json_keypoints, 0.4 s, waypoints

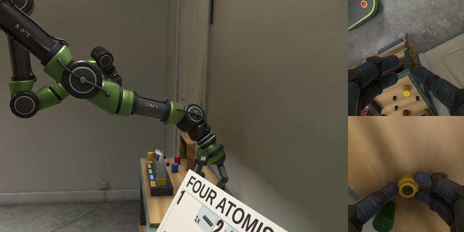R 737 -141 856, 0 0 -100, -90 44 0, 17, tips 0 -18 145, 12 18 146, -12 16 146. L 424 341 1038, 0 0 -100, 58 82 0, 17, tips 0 18 145, 12 -17 147, -12 -16 146. Base. Camera 467 -1089 1251, 16 97 -16, 99 -15 3
{"right": {"points": [737.0, -141.2, 975.8, 754.1, -149.4, 855.8, 720.3, -133.0, 855.8], "thumb": [0.0, -17.5, 144.9], "index": [11.5, 17.8, 146.3], "middle": [-11.5, 16.4, 146.3]}, "left": {"points": [424.0, 340.1, 1158.1, 434.9, 355.6, 1038.2, 413.6, 325.4, 1038.0], "thumb": [0.0, 17.5, 145.0], "index": [11.5, -16.8, 146.7], "middle": [-11.5, -16.3, 146.2]}, "base": [0.0, 0.0, 0.000]}

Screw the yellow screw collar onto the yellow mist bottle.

{"right": {"points": [736.7, -140.8, 984.5, 747.0, -145.8, 864.5, 726.4, -135.9, 864.5], "thumb": [0.0, -13.2, 143.6], "index": [11.5, 14.2, 145.5], "middle": [-11.5, 12.8, 145.1]}, "left": {"points": [423.8, 340.2, 1158.9, 434.7, 355.8, 1038.9, 413.4, 325.5, 1038.8], "thumb": [0.0, 16.9, 144.9], "index": [11.5, -16.6, 146.6], "middle": [-11.5, -16.4, 146.1]}, "base": [-0.2, 0.0, 0.000]}
